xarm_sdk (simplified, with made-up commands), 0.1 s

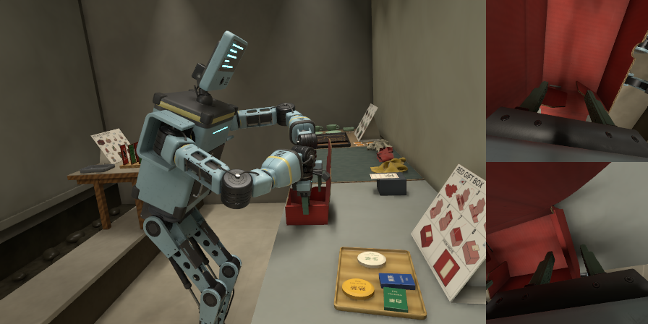R 510 -101 70, -1 10 -99, 4 -99 -10, 50. L 502 101 78, -1 0 -100, -100 -4 1, 71. Base. Camera 683 -1320 546, -31 93 -22, 95 29 -11
right.set_servo_cartesian([510.0, -101.3, 69.7, -174.2, 0.1, 2.0])
right.set_gripper_position(388)
left.set_servo_cartesian([502.1, 101.5, 77.8, 179.4, -0.2, -87.7])
left.set_gripper_position(546)
base.move(0.0, 0.0, 0.0)

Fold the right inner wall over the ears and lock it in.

right.set_servo_cartesian([511.0, -102.0, 46.8, -180.4, 0.2, 1.9])
left.set_servo_cartesian([499.5, 103.7, 67.4, 180.1, 0.1, -87.8])
left.set_gripper_position(553)
